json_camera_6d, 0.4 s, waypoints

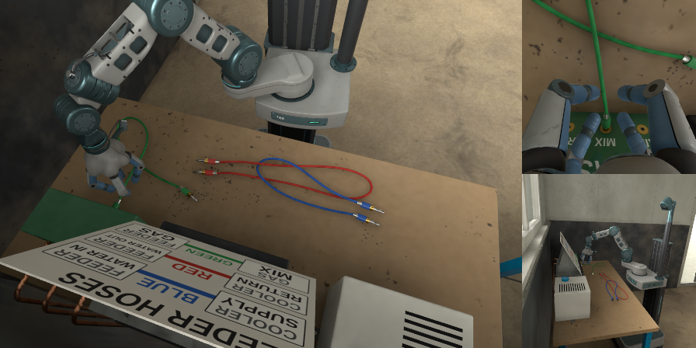R -389 25 851, 0 58 81, 48 71 -51, 44, tips 0 -32 157, 31 0 157, 0 31 158, -32 0 157. Base. Camera 830, -4 -47 -88
{"arm": {"position": [-0.389, 0.025, 0.851], "rotation": [0.877, -0.391, 0.281, 0.481, 0.714, -0.508], "gripper": 0.044, "thumb": [0.000, -0.032, 0.157], "index": [0.031, 0.000, 0.157], "middle": [0.000, 0.031, 0.158], "ring": [-0.032, 0.000, 0.157]}, "base": [0.000, 0.000, 0.000]}

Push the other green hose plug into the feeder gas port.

{"arm": {"position": [-0.352, 0.006, 0.835], "rotation": [0.674, -0.632, 0.384, 0.738, 0.544, -0.400], "gripper": 0.045, "thumb": [0.000, -0.032, 0.157], "index": [0.031, 0.000, 0.157], "middle": [0.000, 0.032, 0.157], "ring": [-0.032, 0.000, 0.157]}, "base": [0.000, 0.000, -0.002]}
